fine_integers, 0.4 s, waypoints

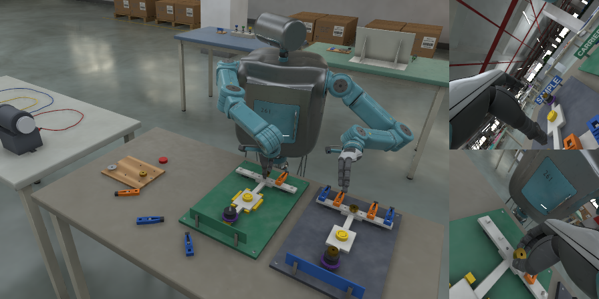R 475 31 63, 0 0 -100, -100 1 0, 19, tips 15 28 124, 23 62 125, 6 63 125. L 571 290 131, 70 8 -71, -71 19 -68, 96, tips 15 12 123, 21 -106 124, 4 -106 125. Base. Camera 1479 175 748, -82 -25 -51, -30 95 2
47531,3089,6334,22114,-22293,56,1938,1520,2808,12415,2347,6227,12477,603,6265,12515,57093,29042,13080,-15827,18474,-5634,9600,1517,1196,12311,2120,-10567,12424,406,-10621,12529,0,0,0

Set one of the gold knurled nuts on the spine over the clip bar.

47570,2876,6053,22375,-22565,-974,491,1518,4314,12014,2247,5827,12377,573,5416,12155,57062,29028,13132,-15820,18472,-5636,9600,1513,1192,12312,2123,-10561,12426,406,-10614,12531,4,0,1
